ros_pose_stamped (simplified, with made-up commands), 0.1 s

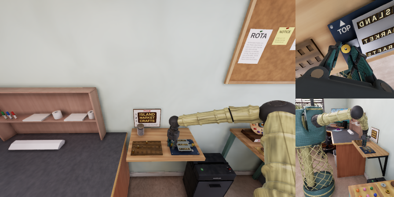R 654 -373 44, -1 0 -100, -82 -58 1, 30. Base. Camera 140 -26 728, 88 -24 -41, -26 -96 0
pose: {position: {x: 0.6539, y: -0.3730, z: 0.0436}, orientation: {x: 0.888, y: -0.460, z: -0.005, w: 0.002}}
gripper: {position: 0.0304}
base: {forward: 0.0000, left: 0.0000, turn_left: 0.000}

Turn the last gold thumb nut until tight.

pose: {position: {x: 0.6510, y: -0.3763, z: 0.0443}, orientation: {x: 0.967, y: -0.255, z: -0.004, w: 0.002}}
base: {forward: 0.0001, left: 0.0000, turn_left: 0.000}
